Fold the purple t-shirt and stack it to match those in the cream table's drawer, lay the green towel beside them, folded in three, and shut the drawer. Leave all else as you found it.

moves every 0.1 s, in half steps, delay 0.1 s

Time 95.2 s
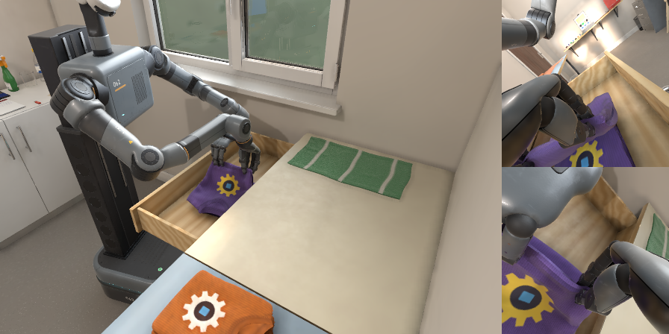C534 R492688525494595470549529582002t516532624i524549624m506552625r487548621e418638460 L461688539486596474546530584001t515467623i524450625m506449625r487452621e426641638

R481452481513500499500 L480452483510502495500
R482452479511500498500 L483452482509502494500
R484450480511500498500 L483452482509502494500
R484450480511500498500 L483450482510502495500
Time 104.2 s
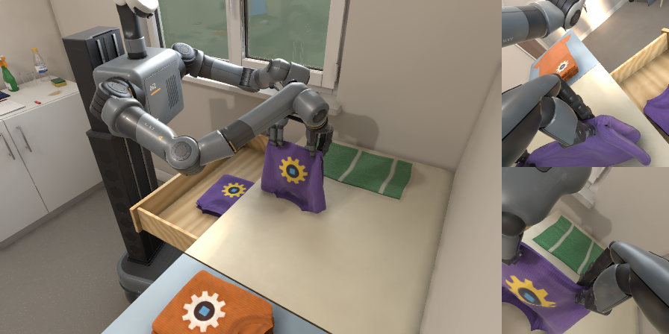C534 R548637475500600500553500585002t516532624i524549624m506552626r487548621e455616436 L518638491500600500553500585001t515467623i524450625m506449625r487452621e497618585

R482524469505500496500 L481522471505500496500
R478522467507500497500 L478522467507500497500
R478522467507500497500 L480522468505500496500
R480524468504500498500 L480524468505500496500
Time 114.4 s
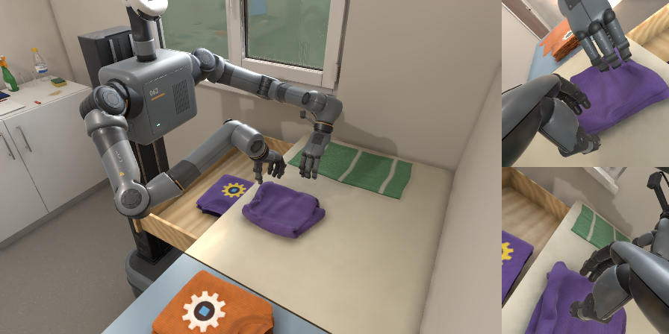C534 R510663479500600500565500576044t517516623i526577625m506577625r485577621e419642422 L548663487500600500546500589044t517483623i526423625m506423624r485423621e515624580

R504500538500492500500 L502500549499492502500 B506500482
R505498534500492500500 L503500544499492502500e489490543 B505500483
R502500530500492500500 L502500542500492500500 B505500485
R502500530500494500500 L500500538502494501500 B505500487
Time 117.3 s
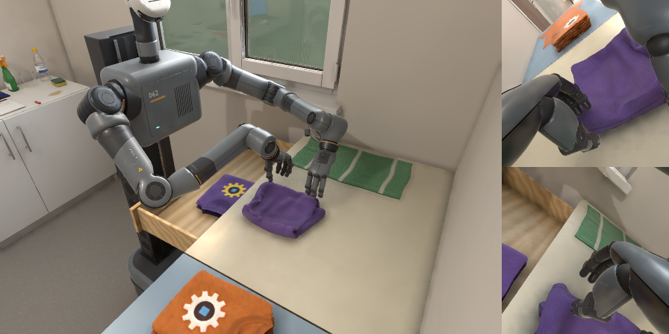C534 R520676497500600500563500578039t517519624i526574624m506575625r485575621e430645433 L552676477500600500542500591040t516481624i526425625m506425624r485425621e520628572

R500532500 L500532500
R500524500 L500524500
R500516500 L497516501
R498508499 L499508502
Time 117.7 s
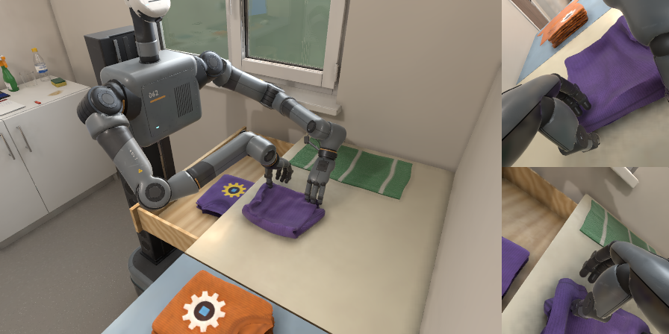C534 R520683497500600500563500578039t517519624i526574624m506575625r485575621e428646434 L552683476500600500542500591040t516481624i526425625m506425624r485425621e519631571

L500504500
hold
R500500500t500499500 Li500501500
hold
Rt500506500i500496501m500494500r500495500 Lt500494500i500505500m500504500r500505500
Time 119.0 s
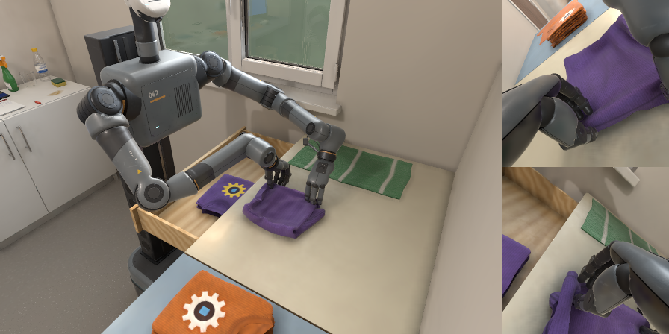C534 R519684496500600500563500578017t517528624i525562625m506562625r486562621e428647434 L552684476500600500542500591019t517471624i525436625m506434624r486436621e519631571

Rt500506500i499493500m500494500r501494500 L498500496t500495500i500505500m500504500r500505500
R499500497t500506500i499493500m500494500r501494500 Lt500495500i500505500m500504501r500505500
Rt500506500i499492499m500494500r501494499 L499500497t500495500i499505500m500504501r500505500
R498500499t500506499i499493498m500494499r501494499 Lt500495500i499506500m500505500r500505500
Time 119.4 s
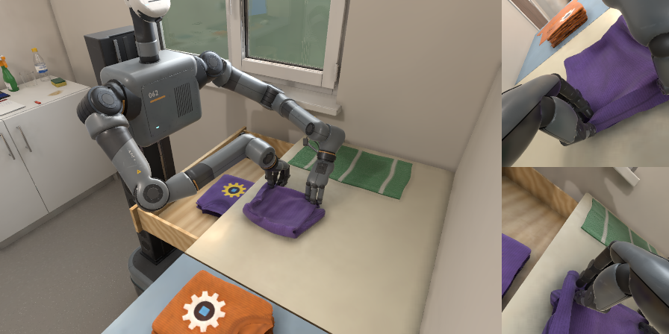C534 R519684496500600500563500578003t517535624i524554626m506555625r487555622e427647433 L551684475500600500542500591008t517465624i525442625m506439625r486442621e519632571

Rt500507499m500494499r501494500 Lt500495500i499506500m500506500r500505500
Rm500495499 Lt500494500i499506500m500506500r500505500
Rt500506500 Lt500494500i499507499m500506500r500506500
Rt500506500 Lt500492499m500506499r500505500
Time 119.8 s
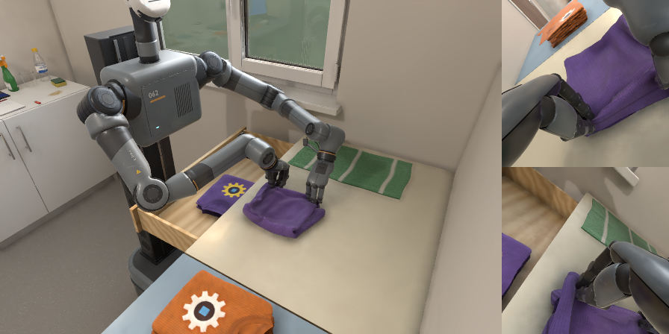C534 R519684496500600500563500578000t517538624i524550625m506549625r487548621e427647433 L551684475500600500542500591000t516462625i524446626m506446625r487448621e519632571

Rt500508499 Lt501496498i500505498m500507499
Rt501509497i500496499m500497499 Lt502481493i499511496m500505497
Rt503524490i499487495m500493497 Lt505466485i498519492m500509495
Rt506536481i498478490m500489494 Lt507453475i498525487m500511493
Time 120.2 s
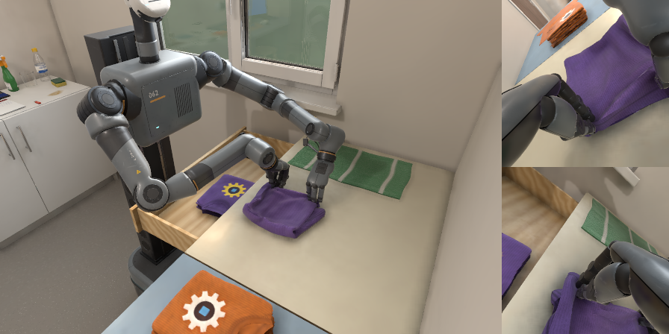C534 R519684496500600500563500578000t516541624i524552625m506548625r487548621e427647433 L551684475500600500542500591000t516463625i524449625m506449625r487452621e519632571

Rt507539477i498475487m500488493 Lt508454476
R500498500t507538478 L500498500
R498490499 L498492499t510459477
R499482497 L498482499
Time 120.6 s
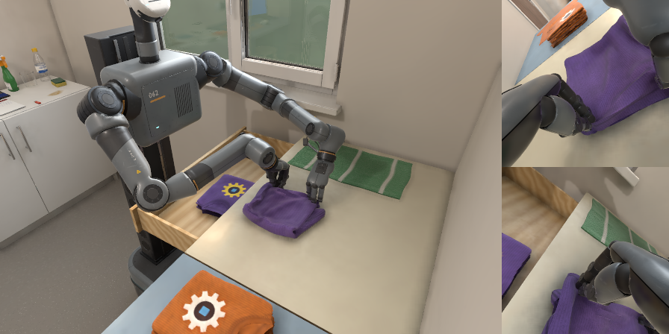C534 R519683496500600500563500578000t516545623i524551625m506548625r487548621e427647433 L551684475500600500542500591000t513457624i524451624m506446626r487452621e519631571

R499472497 L499470497
R501464498 L501464498
R501462498 L501462498
R499462497i498475487 L499462497
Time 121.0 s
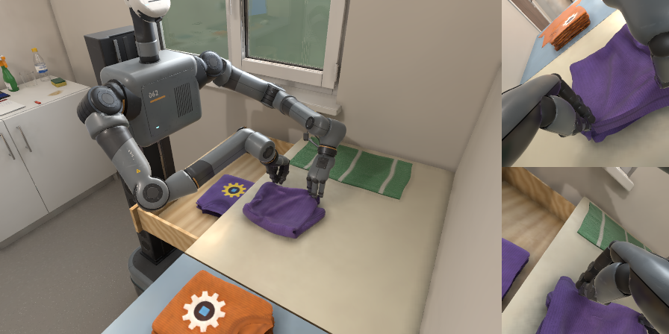C534 R519677495500600500563500578000t516546623i524551625m506548625r487548621e428645432 L551678475500600500542500591000t512456624i524451624m506446626r487452621e520630571

R499464497 L499462497
R499464497 L499464497
R501460498t501497501i500500499m500503500r500504500 L500462496
R499464497 L499464497
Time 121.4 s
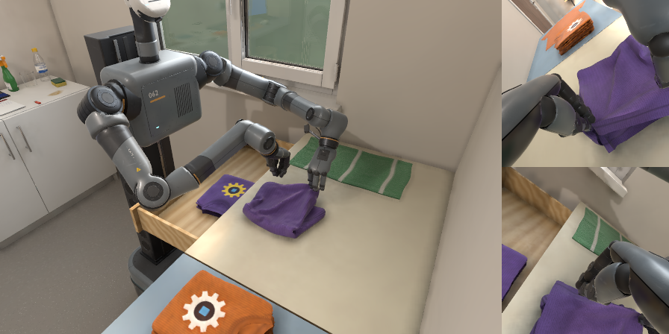C534 R519669494500600500563500578000t516545623i524551625m506548625r487548621e430643431 L551670474500600500542500591000t512456624i524451624m506446626r487452621e521627571

R499468497 L499466497
R499472497t500503499i500496499 L501472498
R501478498t501507497i499494498m500499499 L501478498
R501486498t500504498i500496499m500500499 L501486498
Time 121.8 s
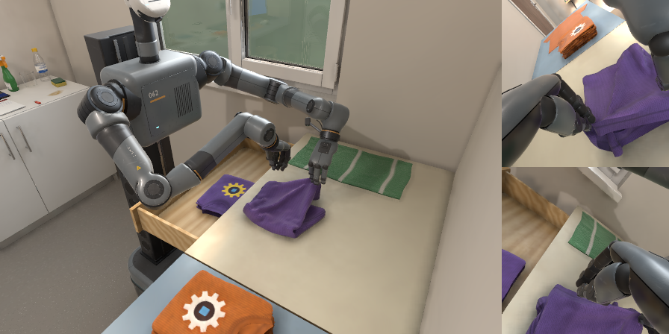C534 R519662494500600500563500578000t517543624i524553625m506550625r487552621e431641430 L551663473500600500542500591000t512456624i524451624m506446626r487452621e522625571

R500492500t500500499i500498499m500501500
Ri500498499 L500498500
Rt500501499i500497499
Rt500502499
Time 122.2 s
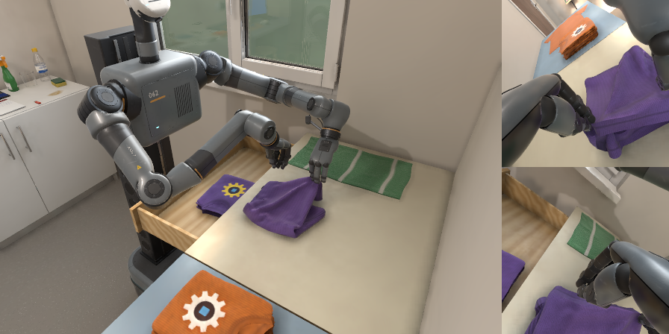C534 R519661494500600500563500578000t516543623i524553625m506551624r487552621e432640430 L552662473500600500542500591000t512456624i524451624m506446626r487452621e523624570

hold
hold
hold
hold
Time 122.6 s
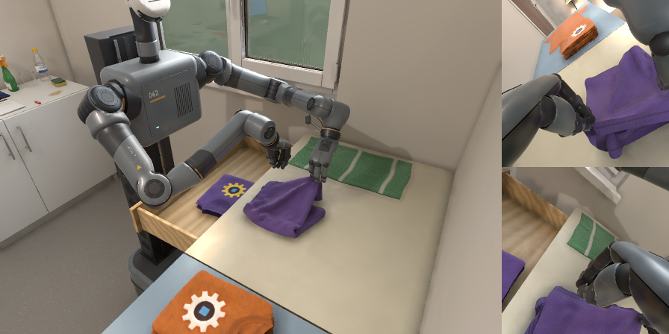C534 R519661494500600500563500578000t516543623i524553625m506551624r487552621e432640430 L552662473500600500542500591000t512456624i524451624m506446626r487452621e523624570

Ri500498499
hold
R502502501498496499500t500496500i500504500m500506501r500505500
R502506504498492499500t499481502i502516502m500520503r498518501
R502510504500492500500t499469501i502526501m500529501r497529501
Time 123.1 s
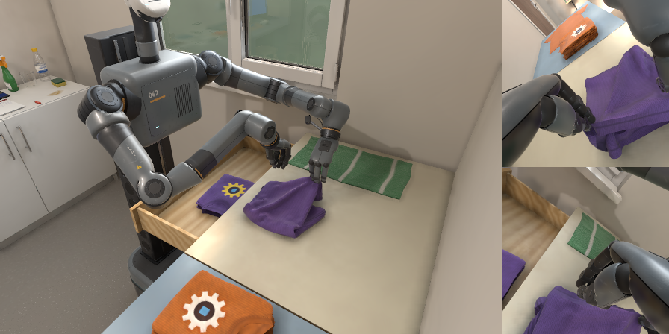C534 R519661494500600500561500579000t516541623i524555625m506554625r487554621e432640430 L551662473500600500542500591000t512456624i524451624m506446626r487452621e523624570

R504510505t500472500i502526500m500522499r498522500
R504510505m500515498r499511499
R502512504i501507499m500506499r499506499
R502512504t500498500
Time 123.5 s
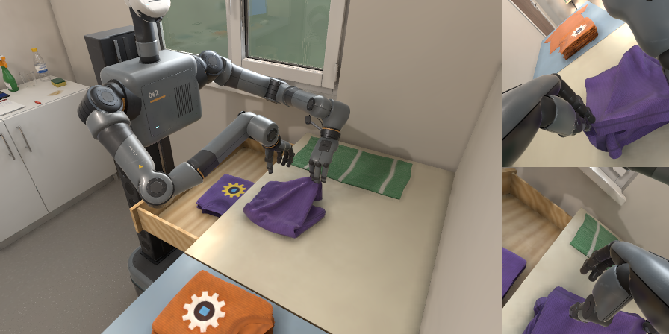C534 R520664495500600500559500581053t516512623i527582626m506581625r485579622e433640430 L552662473500600500542500591000t512456624i524451624m506446626r487452621e523624570

R503510507
R503510507i500499500
R504510505t501501500i500499499
R504510505
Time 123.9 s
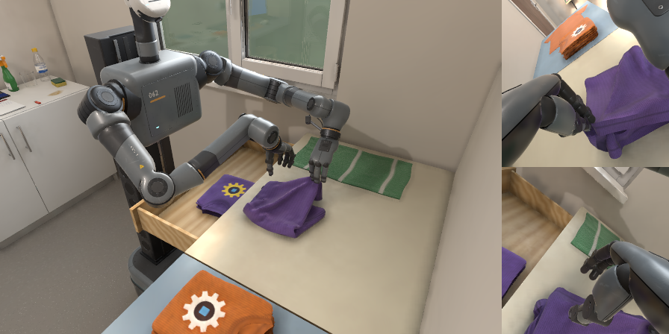C534 R520666496500600500559500581056t516510623i527583625m506582625r484582621e433640431 L552662473500600500542500591000t512456624i524451624m506446626r487452621e523624570

R504510505
R502512504
R502512504
R502514504
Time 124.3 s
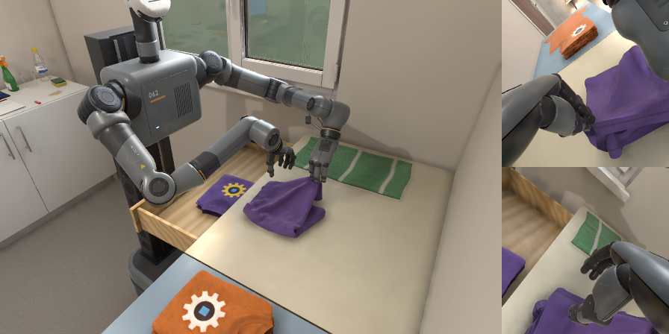C534 R521668497500600500559500581055t517511623i527582624m506582625r484582621e434641432 L552662473500600500542500591000t512456624i524451624m506446626r487452621e523624570

R501516503
R500522500
R498528499
R498530499
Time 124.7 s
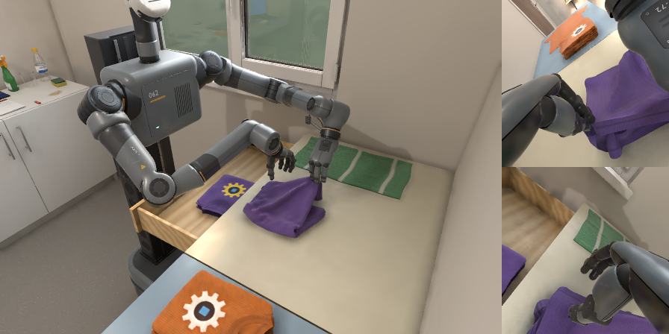C534 R521673498500600500559500581055t517511623i527582624m506582625r484582621e433642433 L552662473500600500542500591000t512456624i524451624m506446626r487452621e523624570

R500532500
R500532500
R500530500
R498530499
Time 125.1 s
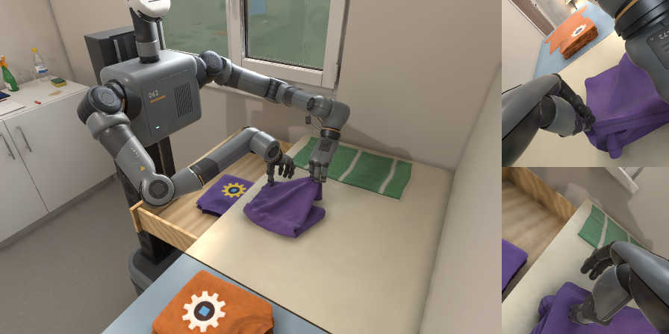C534 R521680497500600500559500581055t517511623i527582624m506582625r484582621e432644434 L552662473500600500542500591000t512456624i524452624m506446626r487452621e523624570

R500526500
R500520500
R500514500
hold
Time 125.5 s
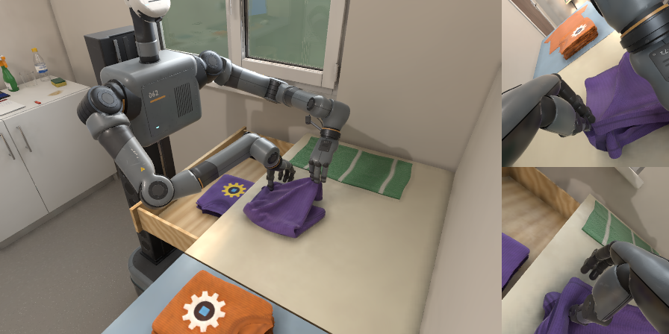C534 R521685497500600500559500581054t517511623i527582624m506582625r484582621e431645435 L551662473500600500542500591000t512456624i524452624m506446626r487452621e523624570

hold
hold
Rt500501501
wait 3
R498502499t501503500i500496501m500496500r500496500
R497502498i499495501m500495500r500495500
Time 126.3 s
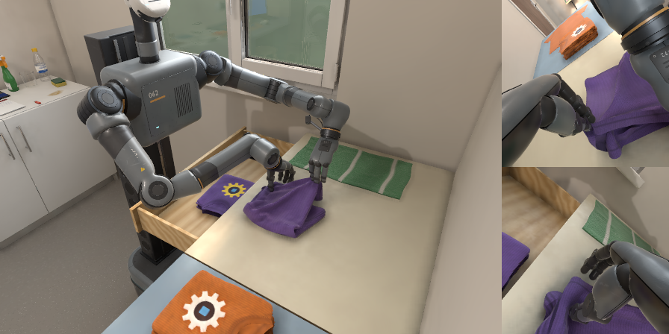C534 R521685497500600500559500581054t516512624i527582624m506582625r484582621e430645435 L551662473500600500542500591000t512456624i524452624m506446626r487452621e523624571

R496502495t500504499i500495500m500495499r500495500
R496500495t500504500i499494500m500494500r500494500
R498500496t500504500i499494500m500495500r500494500
R498502496t501504500i499495500m500495500r501494499
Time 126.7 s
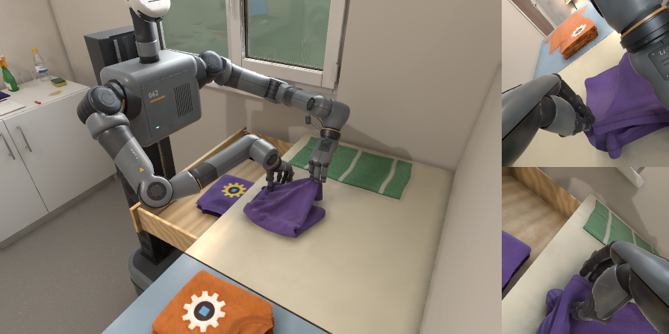C534 R521685497500600500559500581043t516516624i526575625m506575625r485576621e430646434 L551662473500600500542500591000t512456624i524452624m506446626r487452621e523624571

R498502496t501504500i499494500m500495500r501494499
R498500496t500505500i499493500m500495500r501494500
R496500495t500505500m500495500
R496500495t500505500i499493500m500495500r500495500
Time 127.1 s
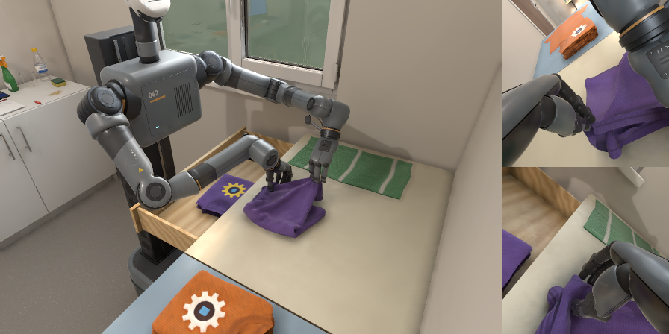C534 R520685496500600500559500581032t516520624i525567625m506569625r486568621e429646434 L551662473500600500542500591000t512456624i524452624m506446626r487452621e523624571

R498500496t501505500i499493500m500495500r500495500
R498500496t501505500i499493500m500495500r500495500
R498502496t500506500i499493499m500495500r500495500
R498502496t500506500i499493499m500495500r500495500
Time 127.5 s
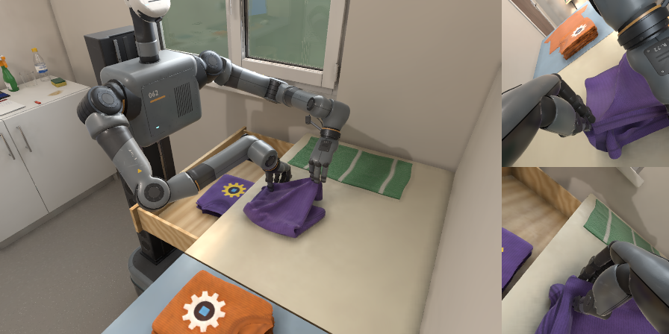C534 R520685495500600500559500581020t517525624i525560625m506563625r486562621e428646433 L551662473500600500542500591000t512456624i524452624m506446626r487452621e523624571

R498500496t500506500i499493500m500495500r500495500
R498500496t500506500m500495500r500495500
R498502496t500507500i499494500m500495500r500495500
R498502496t500507499i499494498m500495499r500494500
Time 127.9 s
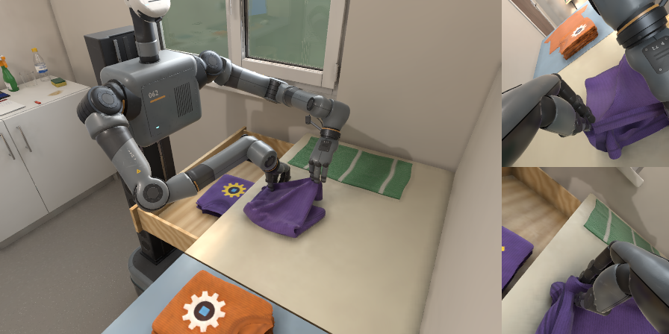C534 R519685494500600500559500581008t516531624i524553626m506557625r487556621e428646433 L551662473500600500542500591000t512456624i524452624m506446626r487452621e523624571

Rt500508499m500494499r500494500
Rt501508499m500494500r501494500
Rt501504499
Rm500494500
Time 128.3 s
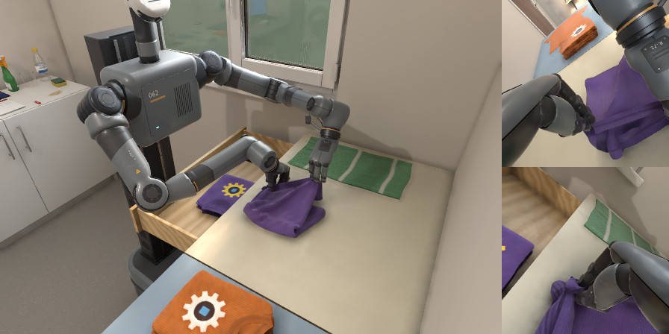C534 R519685494500600500559500581001t516533625i524549624m506553625r487550622e427646432 L551662473500600500542500591000t512456624i524452624m506446626r487452621e523624571

Rt502520494i499491497m500495497r500498499
Rt504534486i499484492m500492494
Rt507545477i498477487m500489492
Rt507542478i498476487
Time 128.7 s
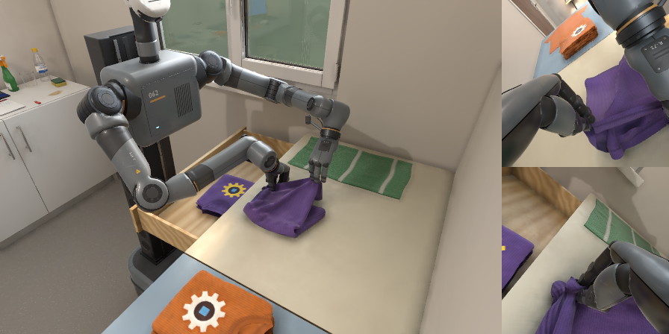C534 R519685493500600500559500581000t515535624i524549624m506551625r487548621e427646432 L551662473500600500542500591000t512456624i524452624m506446626r487452621e523624571

hold
hold
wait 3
R500492500
R500482500
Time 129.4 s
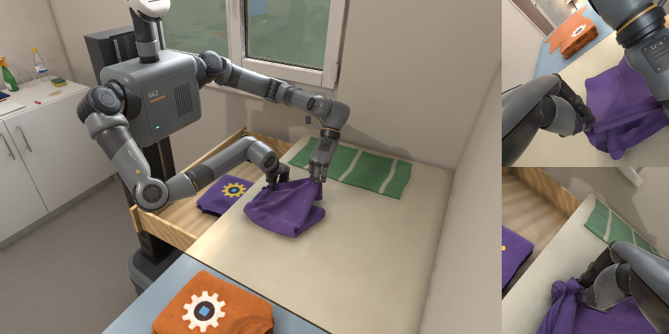C534 R519685493500600500559500581000t515537624i524549625m506552625r487548621e427646432 L551662473500600500542500591000t512456624i524452624m506446626r487452621e523624570

R500470500
R500462500
R500460500
R499460502
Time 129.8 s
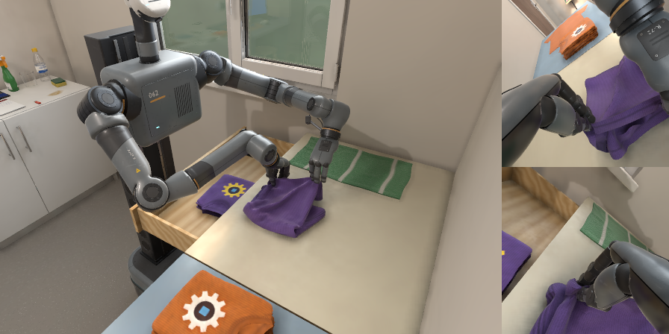C534 R519678493500600500559500581000t515537624i524549625m506551625r487547621e428644431 L552662473500600500542500591000t512456624i524452624m506446626r487452621e523624570

R499460502
R500460500
R502460501
R500460500
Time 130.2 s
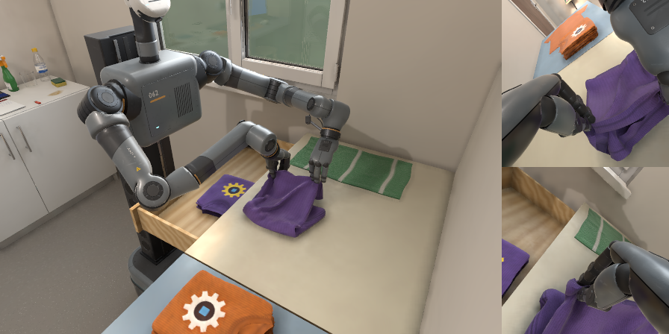C534 R519670493500600500559500581000t515537624i524549625m506551625r487547621e430642430 L552662473500600500542500591000t512456624i524452624m506446626r487452621e523624570

R500464500
R500470500
R499478502
R499482502
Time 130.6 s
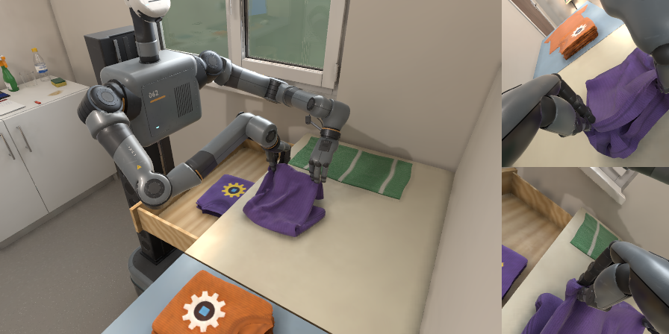C534 R519663494500600500559500581000t515537624i524549625m506551625r487547621e432640429 L552662473500600500542500591000t512456624i524452624m506446626r487452621e523624570

hold
hold
R500500500
hold
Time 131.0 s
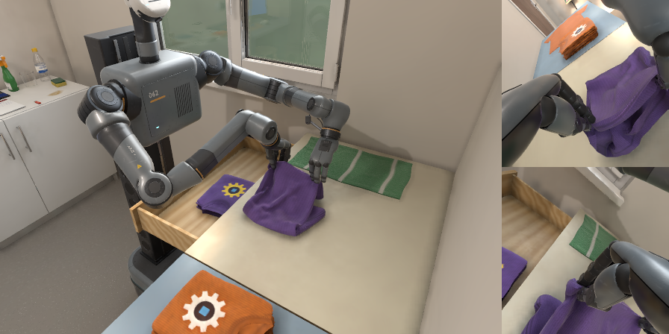C534 R519661494500600500559500581000t515537624i524549625m506551625r487547621e433639429 L552662473500600500542500591000t512456624i524452624m506446626r487452621e523624570

hold
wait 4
R501484498503502499500 L501484498498500499500
R500468496505504496500 L501466498496498500500
R500452496506506494500 L502450497494496501500e508478505
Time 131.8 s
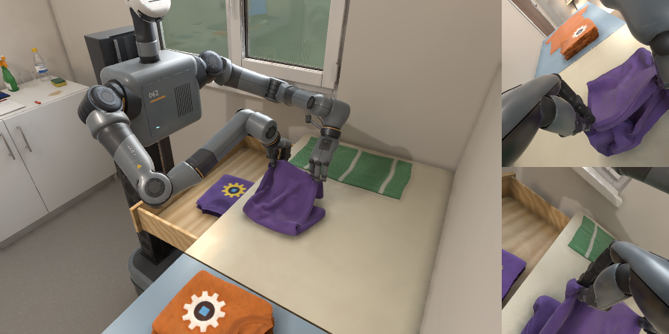C534 R519659493501600501560499580000t515537624i524549625m506551625r487547621e433639429 L552659473500600499542501591000t512456624i524452624m506446626r487452621e523624570

R500442496506506494500 L503438495494494501500e510476504
R502438494509506494500 L504434493493494503500
R502438494509506494500 L506436494495494504500
R503438495509508494500 L506434494495494504500
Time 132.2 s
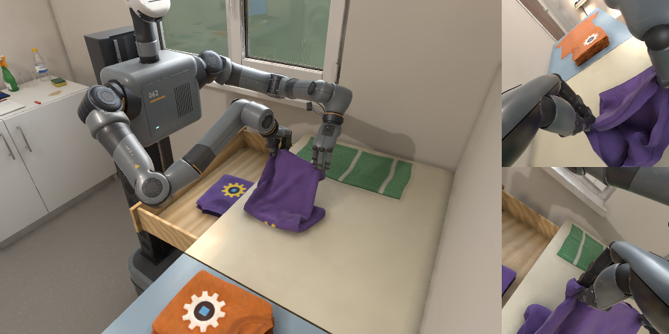C534 R519646493506600507563491577000t515538623i524549625m506552625r487547621e433637427 L552646472498600495538505592000t512456624i524452624m506446626r487452621e524620571

R506438499509508494500 L505434496494494501500
R509440501508506491500 L507434500492494502500
R511440505508506491500 L512436503492494502500
R516442508508506491500 L518438509491492504500
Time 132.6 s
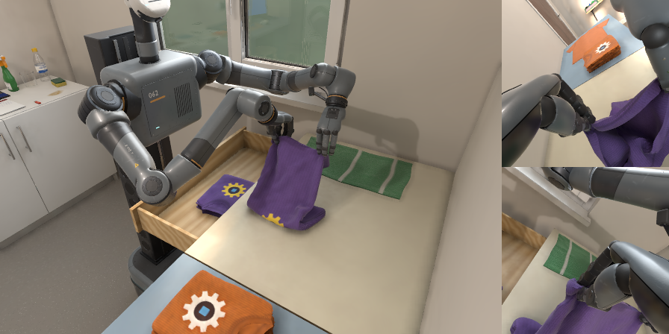C534 R521633493512598513567483573000t515538623i524549625m506552625r487547621e434635427 L554632471497599490534511593000t512456624i524452624m506446626r487452621e526616571

R520442510509508489500 L520438513490492505500
R520444513509508489500e519492515 L522440514489494502500
R519442515509506489500 L522440514489494502500
R520442513508506491500 L523440517488492504500
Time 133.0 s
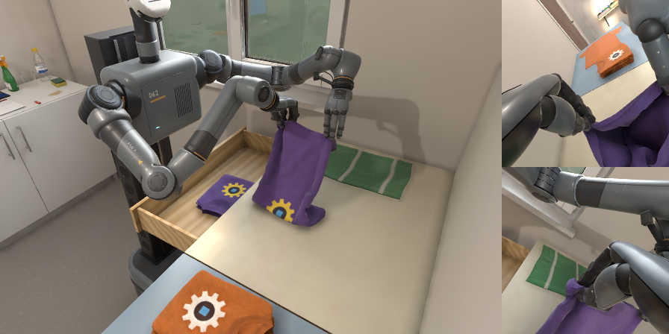C534 R525620495520596518569473568000t515538623i524549625m506552625r487547621e438633428 L558619473496598482529518594000t512456623i524452624m506446626r487452621e527612572

R521442511511506490500 L524440515488492504500
R521444511511508490500e516470494 L524440515489494502500
R520444513509508489500e515464488 L522440514491494504500
R520444513509506489500 L523440517491492504500
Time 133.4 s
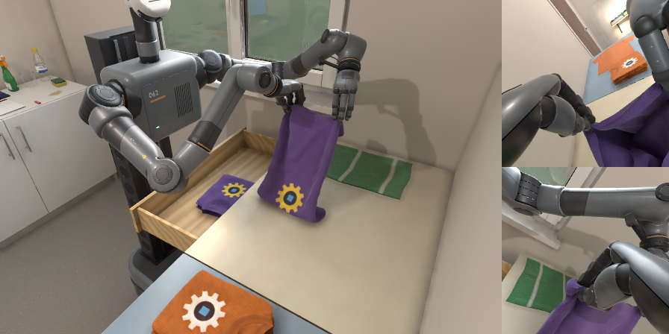C534 R531607498528593524570463561000t514538623i524549625m506552625r487547621e443628429 L564605477494596473524527593000t512456623i524452624m506446626r487452621e527608573

R522446514509506489500 L524442518489492502500
R524446518509506489500e518464497 L527444522487494501500
R525448521509506489500e515458491 L527446524489494502500
R527450522508506488500m500488493e519470507 L527446524489494502500
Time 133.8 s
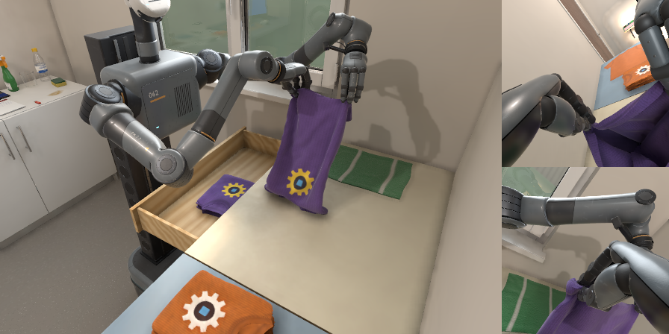C534 R536596502536589529569454556000t514538623i524549625m506552625r487547621e447621429 L569593481494593465518536592000t512456623i524452624m506446626r487452621e528605573

R527450524508506488500e520470510 L529448525489494502500
R527452524508506488500e518458502 L531448529490494501500
R527452524508506488500e515452498 L533448530490494501500
R527452524509506489500e515456502 L529448528487494501500
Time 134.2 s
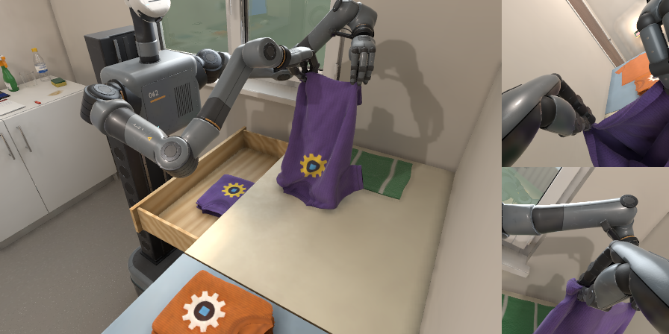C534 R542585507544584532567446550000t514538623i524550625m506552625r487547621e451613430 L576581486495590457514543589000t512456623i524452624m506446626r487452621e529600572

R527452524509506489500e517466513 L528452527489496502500
R525456523506504490500e514466511 L526454526490496501500
R520464520505504492500e512464508 L524462522493496500500
R515472514505504492500e507478504 L518472516494496501500
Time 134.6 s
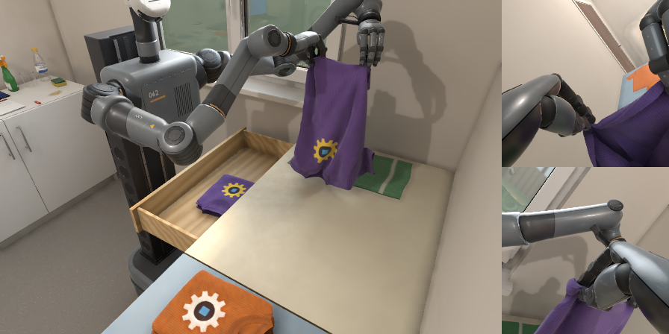C534 R548575513551579535565439545000t514538623i524550625m506552625r487547621e454603432 L582571492495587450510550586000t512456623i524452624m506446626r487452621e529595571

R511480509e506490509 L512478510494496501500
hold
R502496501501500498500
hold
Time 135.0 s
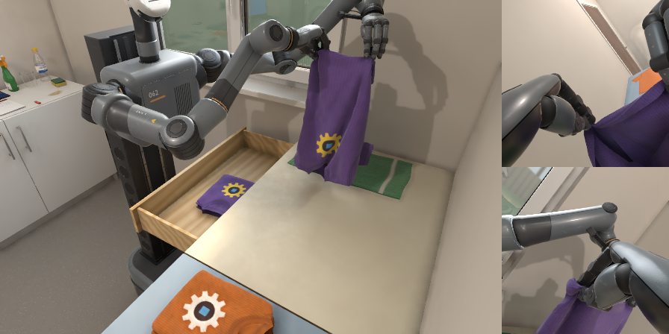C534 R550572515553577536564436543000t514538623i524550625m506552625r487547621e456600433 L584567494495585448508553585000t512455623i524452624m506446626r487452621e529593571

L500498500
Lt511465479m500516491
Lt510470481i499514492
Lm500519490
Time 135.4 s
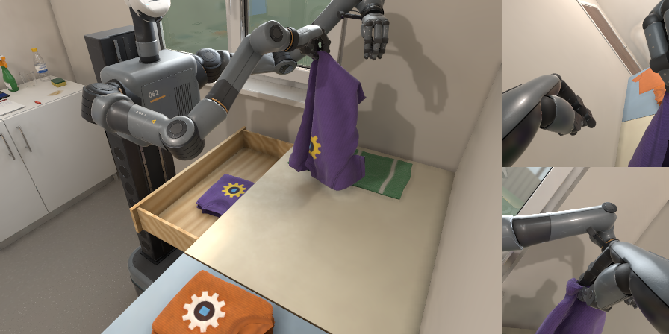C534 R550572515554576536564436543000t514538623i524550625m506552625r487547621e456600433 L584567494495585448508553585000t512448621i523459621m506442628r487452621e529593571

Lt510470482
R498498499 Lt505510503i501490503m500507497r500496500
hold
hold
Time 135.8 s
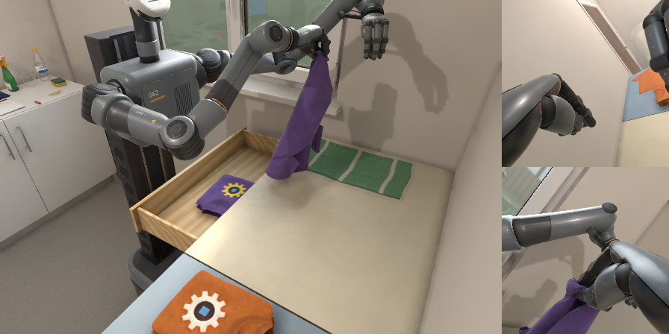C534 R550571515554576536564436543000t514538623i524550625m506552625r487547621e456600433 L584567494495585448508553585000t512451621i523458621m506443627r487451621e529593571

Lt506489496i500501500m500511495
Lt506486494i500501500m500511495
Lt504493497i500498501m500509496
Lt503501500i501493503m500507497
